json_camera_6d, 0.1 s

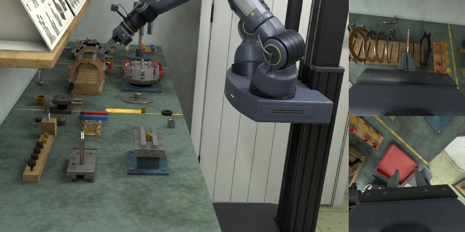R -118 -345 2040, -7 94 33, 64 -21 74, 40. L -269 -244 1862, -75 64 16, -9 -34 94, 2. Base. Camera 507, 7 -94 -33
{"right": {"position": [-0.118, -0.345, 2.040], "rotation": [-0.763, -0.262, 0.591, 0.643, -0.210, 0.736], "gripper": 0.040}, "left": {"position": [-0.269, -0.244, 1.862], "rotation": [-0.655, -0.688, -0.312, -0.094, -0.335, 0.937], "gripper": 0.002}, "base": [0.000, 0.000, 0.000]}

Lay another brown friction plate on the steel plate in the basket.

{"right": {"position": [-0.117, -0.345, 2.040], "rotation": [-0.763, -0.263, 0.591, 0.643, -0.210, 0.736], "gripper": 0.040}, "left": {"position": [-0.269, -0.246, 1.862], "rotation": [-0.655, -0.688, -0.312, -0.094, -0.336, 0.937], "gripper": 0.000}, "base": [0.000, 0.000, 0.000]}
